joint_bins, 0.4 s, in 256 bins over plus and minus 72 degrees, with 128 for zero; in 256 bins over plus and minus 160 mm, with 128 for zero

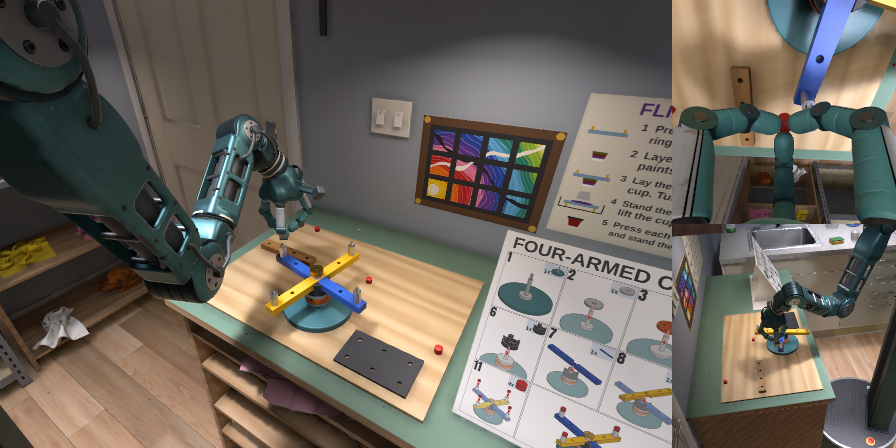R joints -43 18 108 -29 -96 -142, 423 250 134, 0 1 -100, -99 11 0, 9, tips 0 -12 136, 12 7 136, -12 7 136. Torso joints 737. Base. Camera 115 -361 547, 51 70 -50, 80 -59 -1

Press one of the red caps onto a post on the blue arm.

126 123 138 123 120 132 0 128 128 128 128 128 128 128 128 128 128 128 128 128
